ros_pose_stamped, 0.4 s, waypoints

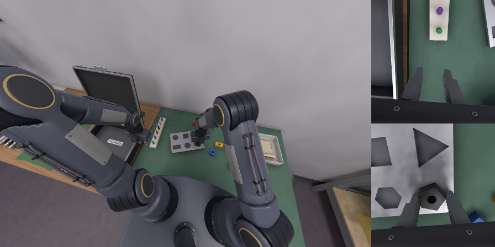R 427 25 835, 0 0 -100, 40 -92 0, 39. L 298 325 947, 0 0 -100, -1 -100 0, 30. Base. Head 14 54. Camera 43 19 1576, 56 14 -81, 24 -97 0
right_pose: {position: {x: 0.4265, y: 0.0249, z: 0.8353}, orientation: {x: 0.979, y: 0.203, z: 0.001, w: 0.001}}
right_gripper: {position: 0.0394}
left_pose: {position: {x: 0.2984, y: 0.3254, z: 0.9472}, orientation: {x: 1.000, y: -0.005, z: -0.002, w: 0.001}}
left_gripper: {position: 0.0304}
base: {forward: 0.0000, left: 0.0000, turn_left: 0.000}
head: {pan: 0.243, tilt: 0.948}

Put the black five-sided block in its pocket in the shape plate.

right_pose: {position: {x: 0.4265, y: 0.0252, z: 0.8352}, orientation: {x: 0.979, y: 0.203, z: 0.001, w: 0.001}}
right_gripper: {position: 0.0524}
left_pose: {position: {x: 0.2988, y: 0.3259, z: 0.9468}, orientation: {x: 1.000, y: -0.010, z: -0.002, w: 0.001}}
base: {forward: 0.0006, left: 0.0006, turn_left: 0.000}
head: {pan: 0.244, tilt: 0.946}
